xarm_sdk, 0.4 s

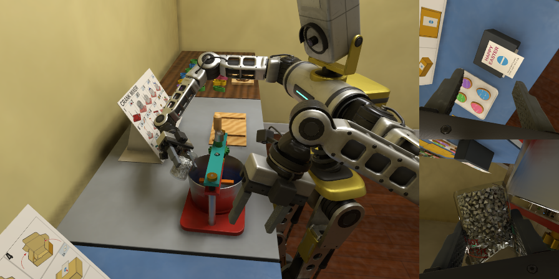R 479 14 174, -20 96 -21, -79 -28 -55, 54. L 407 390 303, 37 -1 -93, -92 16 -37, 64. Base. Camera 567 745 705, -19 -84 -52, -98 22 0
right.set_servo_cartesian([478.8, 14.1, 174.1, -110.9, 54.1, -5.4])
right.set_gripper_position(417)
left.set_servo_cartesian([407.5, 389.5, 303.2, -158.4, 3.1, -98.9])
left.set_gripper_position(492)
base.move(0.0, 0.0, 0.0)

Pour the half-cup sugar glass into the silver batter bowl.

right.set_servo_cartesian([482.3, 16.6, 174.6, -106.7, 48.8, -2.1])
right.set_gripper_position(340)
left.set_servo_cartesian([407.1, 389.5, 303.3, -158.4, 3.1, -98.9])
